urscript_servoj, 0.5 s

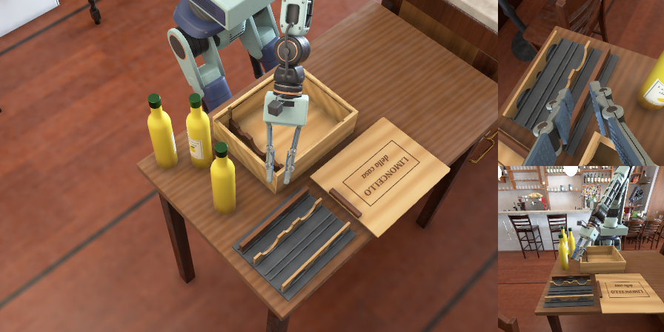R joints 1 35 -32 112 -46 0 -106, 545 -350 160, 41 -50 -76, -77 -63 0, 25. Torso joints 368. Base. Camera 997 -876 1287, -39 37 -85, 68 73 1
servoj([0.0254, 0.6139, -0.5657, 1.9619, -0.7943, -0.0078, -1.8566])
rq_move(209)
set_torso([0.368])
set_base([0.000, 0.000, 0.0000])

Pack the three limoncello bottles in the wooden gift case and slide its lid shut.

servoj([0.0907, 0.8290, -0.4409, 1.5395, -0.5868, 0.4437, -1.7057])
